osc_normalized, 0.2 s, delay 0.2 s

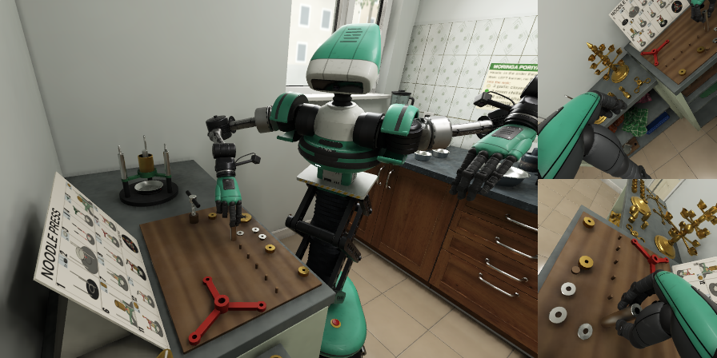R 457 -146 83, 0 -1 -100, 64 77 -1, 12, tips 15 33 124, 24 59 125, 6 61 125, -9 40 61, -20 39 55. L 322 411 321, 1 0 -100, -87 50 -1, 96, tips 15 12 123, 21 -106 124, 4 -106 125, -13 -107 122, -28 -104 102. Base. Camera 1003 339 539, -77 -51 -39, -57 82 5

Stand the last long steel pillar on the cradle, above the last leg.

[-0.013, -0.092, 0.241, 0.001, -0.001, -0.069, 1.00, -0.002, 0.013, -0.003, 0.000, 0.000, 0.000, -0.003, -0.008, -0.006, 0.001, 0.005, -0.011, -0.004, 0.007, -0.013, 0.000, 0.000, 0.000, 0.000, 0.000, 0.000, -1.00, 0.000, 0.000, 0.000, 0.000, 0.000, 0.000, 0.000, 0.000, 0.000, 0.000, 0.000, 0.000, 0.000, 0.000, 0.000, 0.000, 0.000, 0.000]
